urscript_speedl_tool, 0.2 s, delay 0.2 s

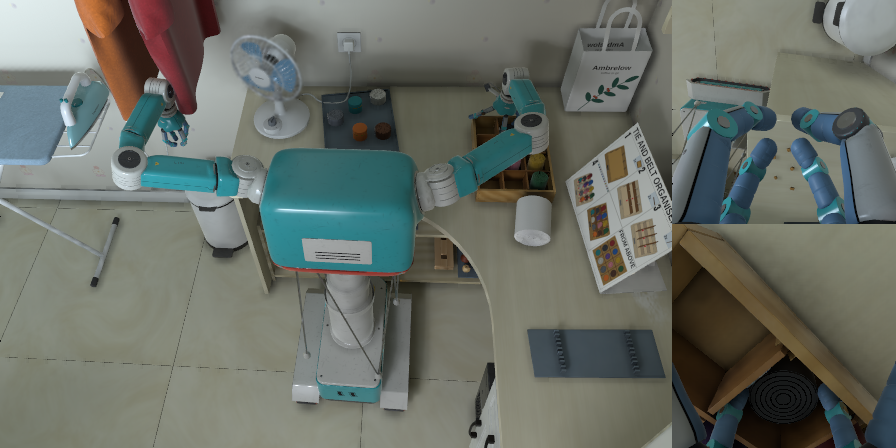R 466 1572 1533, -8 99 8, 100 8 -4, 126, tips 0 -105 99, 104 0 100, 0 48 125, -50 0 125. L -606 1422 1375, -1 100 -1, -73 0 68, 20, tips 0 17 123, 17 0 123, 0 -17 123, -17 0 123. Base. Camera 1621, -6 81 58, 100 7 0

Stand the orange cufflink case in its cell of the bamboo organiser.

speedl(in_tool([0.012, -0.133, -0.071, -0.02, 0.02, 0.20]), a=5) # right
rq_move(0) # right
set_thumb([0.000, 0.000, 0.000]) # right
set_index([0.000, 0.000, 0.000]) # right
set_middle([0.000, 0.000, 0.000]) # right
set_ring([0.000, 0.000, 0.000]) # right
speedl(in_tool([0.000, 0.000, 0.000, 0.00, 0.00, 0.00]), a=5) # left
rq_move(215) # left
set_thumb([0.000, 0.000, 0.000]) # left
set_index([0.000, 0.000, 0.000]) # left
set_middle([0.000, 0.000, 0.000]) # left
set_ring([0.000, 0.000, 0.000]) # left
set_base([0.000, 0.000, 0.00])
